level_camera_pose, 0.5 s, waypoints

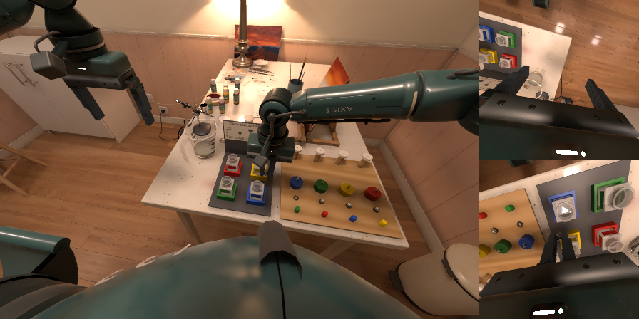R 77 402 317, 1 100 0, -98 1 17, 11. L -252 221 327, 0 100 0, -99 0 16, 110. Base. Camera 491, 0 74 67, 100 0 0
R519601329501600500402501517011 L437555332500600500401500516110 B500500500

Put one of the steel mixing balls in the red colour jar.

R496597344500600500401500517008
